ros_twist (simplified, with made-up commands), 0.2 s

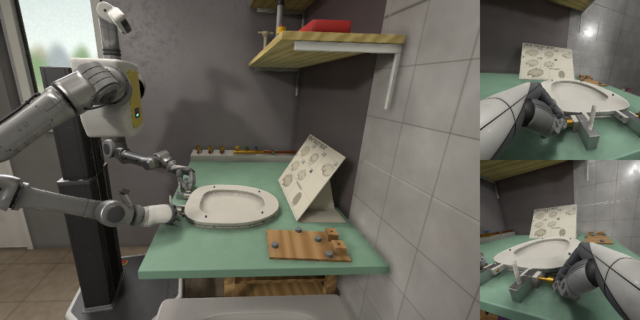R 265 -284 801, 33 63 -71, 95 -20 26, 0, tips 18 44 134, 18 57 136, 7 47 74, -11 45 65. L 316 -32 808, 11 -71 -69, -96 11 -26, 0, tips 18 -48 133, 20 -58 136, 7 -47 73, -11 -44 65. Base. Camera 329 -1107 1281, 20 93 -30, 98 -21 2

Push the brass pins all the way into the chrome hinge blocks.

right_twist: {linear: {x: 0.000, y: 0.000, z: 0.000}, angular: {x: 0.00, y: 0.00, z: 0.00}}
right_gripper: {position: 0.000}
right_thumb: {thumb_x: -0.002, thumb_y: -0.007, thumb_z: 0.001}
right_index: {index_x: -0.001, index_y: 0.008, index_z: 0.003}
right_middle: {middle_x: 0.000, middle_y: 0.000, middle_z: 0.000}
right_ring: {ring_x: 0.000, ring_y: 0.000, ring_z: 0.000}
left_twist: {linear: {x: 0.001, y: 0.005, z: -0.004}, angular: {x: 0.00, y: 0.00, z: 0.00}}
left_gripper: {position: 0.000}
left_thumb: {thumb_x: 0.000, thumb_y: 0.000, thumb_z: 0.000}
left_index: {index_x: 0.000, index_y: 0.000, index_z: 0.000}
left_middle: {middle_x: 0.000, middle_y: 0.000, middle_z: 0.000}
left_ring: {ring_x: 0.000, ring_y: 0.000, ring_z: 0.000}
cmd_vel: {linear: {x: 0.000, y: 0.000}, angular: {z: 0.00}}
